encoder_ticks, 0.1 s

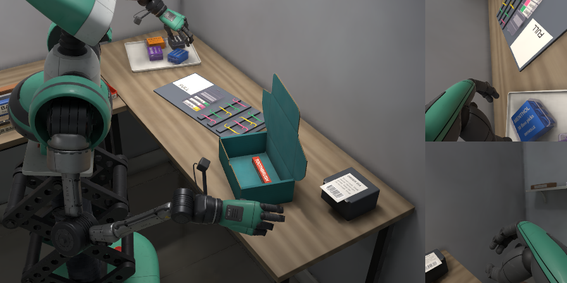R joints 0 21 35 123 42 -48 34, 516 -434 194, 74 35 -58, 63 -66 40, 24, tips 15 27 124, 24 66 125, 6 66 125, -10 41 66, -22 39 59. L joints 73 102 -86 70 149 -49 -110, 390 687 98, 31 28 -91, -72 69 -3, 72, tips 14 -3 124, 24 -90 126, 7 -90 125, -10 -40 66, -22 -40 59. Torso joints 223. Base. Camera 250 -1339 1120, 11 79 -61, 99 -13 0
2045,2285,2447,3444,2526,1499,2435,24,15,27,124,24,66,125,6,66,125,-10,41,66,-22,39,59,2875,3213,1064,2841,3743,1485,792,72,14,-3,124,24,-90,126,7,-90,125,-10,-40,66,-22,-40,59,223,0,0,2048

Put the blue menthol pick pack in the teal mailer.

2045,2285,2447,3445,2526,1499,2435,24,15,27,125,24,67,126,6,66,125,-10,40,66,-21,39,60,2873,3207,1058,2833,3746,1489,788,72,15,-4,124,24,-89,126,6,-90,125,-10,-40,66,-21,-39,59,223,0,0,2048
